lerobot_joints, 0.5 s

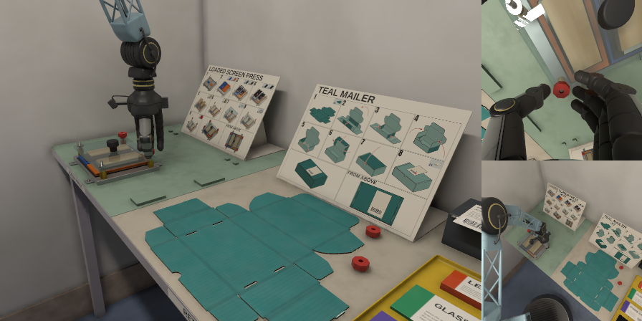R joints 18 57 -7 101 16 23 -43, 663 -258 76, 0 0 -100, 99 11 0, 39, tips 0 -32 176, 30 30 178, 0 30 178, -30 30 178. Torso joints 688. Base. Camera -362 -499 435, 93 -3 -37, -3 -100 1
{"j1.pos": 17.6, "j2.pos": 57.3, "j3.pos": -7.3, "j4.pos": 101.0, "j5.pos": 16.5, "j6.pos": 22.7, "j7.pos": -42.9, "grip.pos": 25, "thumb_x.pos": 0.0, "thumb_y.pos": -32.3, "thumb_z.pos": 175.6, "index_x.pos": 30.3, "index_y.pos": 29.9, "index_z.pos": 177.8, "middle_x.pos": 0.0, "middle_y.pos": 29.7, "middle_z.pos": 178.2, "ring_x.pos": -30.3, "ring_y.pos": 29.8, "ring_z.pos": 178.2, "t1.pos": 688.1, "forward.pos": 0.0, "left.pos": 0.0, "turn_left.pos": 0.0}

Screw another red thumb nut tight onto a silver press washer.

{"j1.pos": 17.3, "j2.pos": 57.3, "j3.pos": -7.4, "j4.pos": 101.1, "j5.pos": 16.7, "j6.pos": 22.6, "j7.pos": -42.4, "grip.pos": 7, "thumb_x.pos": 0.0, "thumb_y.pos": -28.0, "thumb_z.pos": 176.0, "index_x.pos": 30.3, "index_y.pos": 16.4, "index_z.pos": 177.9, "middle_x.pos": 0.0, "middle_y.pos": 23.3, "middle_z.pos": 177.9, "ring_x.pos": -30.3, "ring_y.pos": 15.2, "ring_z.pos": 178.4, "t1.pos": 688.1, "forward.pos": 0.0, "left.pos": 0.0, "turn_left.pos": 0.0}
